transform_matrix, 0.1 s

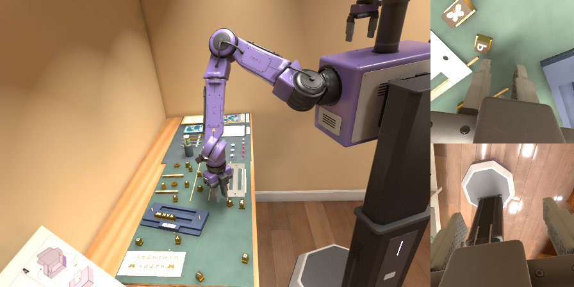R 376 -196 499, 0 0 -100, 0 -100 0, 94. L 141 528 69, 0 0 -100, -35 94 0, 28. Base. Camera -594 673 729, 85 -18 -50, -26 -96 -11
right matrix: 1.000 0.001 0.001 0.376 0.001 -1.000 0.001 -0.196 0.001 -0.001 -1.000 0.499; gripper: 0.094
left matrix: -0.937 -0.348 0.004 0.141 -0.348 0.937 0.004 0.528 -0.005 0.002 -1.000 0.069; gripper: 0.028
base: 0.000 0.000 0.000

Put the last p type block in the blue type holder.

right matrix: 1.000 0.001 0.000 0.376 0.001 -1.000 0.002 -0.195 0.000 -0.002 -1.000 0.498
left matrix: -0.969 -0.248 -0.001 0.143 -0.248 0.969 -0.004 0.499 0.002 -0.003 -1.000 0.062
